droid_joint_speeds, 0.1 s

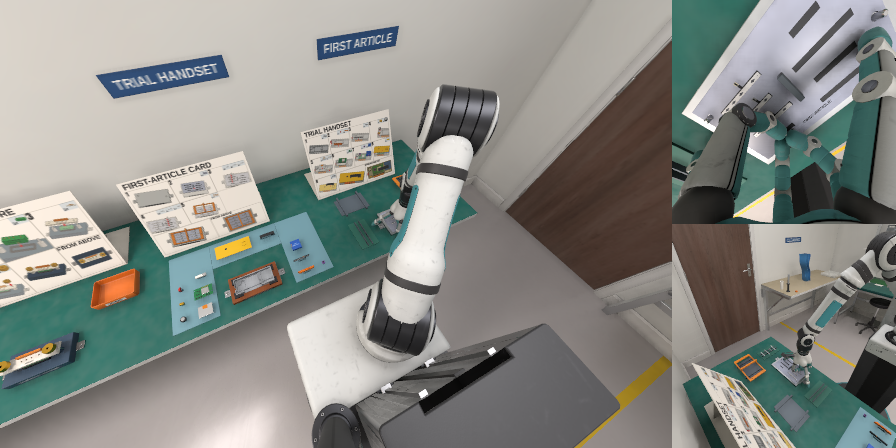R joints 42 37 115 -7 27 153, 403 -321 14, -2 -5 -100, -99 14 1, 3, tips 0 -9 132, 105 -34 135, 7 6 132, -7 6 133, -105 -34 135. Torso joints 681. Base. Camera 7 155 816, 52 -24 -82, -41 -91 0

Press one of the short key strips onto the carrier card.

[0.00, 0.00, 0.00, 0.00, 0.00, 0.00, 0.91, 0.000, 0.000, 0.000, 0.000, 0.000, 0.000, 0.000, 0.000, 0.000, 0.000, 0.000, 0.000, -0.013, -0.003, -0.010, 0.000, 0.000, 0.000, 0.00]
